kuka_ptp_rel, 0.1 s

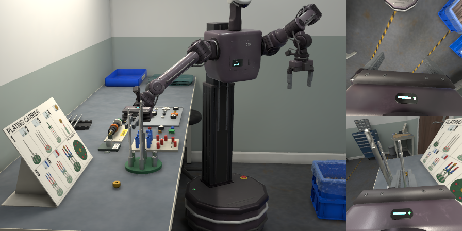R joints 100 27 124 64 13 -42 42, 567 -804 174, 77 -60 -21, -61 -79 -2, 18. L joints 129 17 -118 90 -75 37 158, 506 76 231, 0 0 -100, 0 100 0, 110. Torso joints 650. Base. Camera 2021 -1296 659, -87 40 -28, 42 91 -1

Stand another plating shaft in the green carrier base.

R: PTP_REL {A1 2.68, A2 -0.37, A3 0.17, A4 4.23, A5 -0.24, A6 -1.28, A7 1.05}
L: PTP_REL {A1 0.00, A2 -0.08, A3 0.02, A4 -0.04, A5 -0.02, A6 0.02, A7 0.03}
